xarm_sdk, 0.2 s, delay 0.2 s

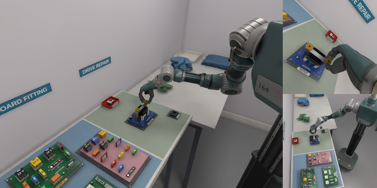R 305 -511 102, 0 -1 -100, 76 -65 1, 19, tips 16 32 124, 24 66 125, 6 65 125, -10 43 56, -22 42 51. Base. Camera 542 304 681, -21 -82 -53, -97 24 1
arm.set_servo_cartesian([304.8, -510.8, 102.4, 179.7, 0.2, 49.2])
arm.set_gripper_position(167)
arm.move_thumb(15.8, 31.5, 124.0)
arm.move_index(23.7, 65.6, 124.9)
arm.move_middle(6.0, 65.1, 124.7)
arm.move_ring(-10.1, 43.2, 55.8)
arm.move_little(-21.7, 41.5, 50.9)
base.move(0.0, 0.0, 0.0)

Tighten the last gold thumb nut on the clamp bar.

arm.set_servo_cartesian([306.0, -512.1, 102.1, 179.6, 0.4, -6.5])
arm.set_gripper_position(31)
arm.move_thumb(15.8, 49.9, 118.0)
arm.move_index(22.8, 57.8, 122.9)
arm.move_middle(6.0, 58.9, 122.6)
arm.move_ring(-10.2, 43.0, 55.7)
arm.move_little(-21.2, 41.3, 51.1)
